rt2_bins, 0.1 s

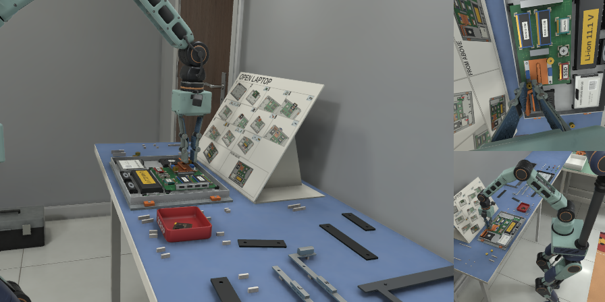R 570 -87 43, 1 0 -100, -98 17 -1, 14. Base. Camera -89 -987 329, 65 73 -23, 76 -65 7

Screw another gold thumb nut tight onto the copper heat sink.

0 128 128 128 128 128 121 211 128 128 128
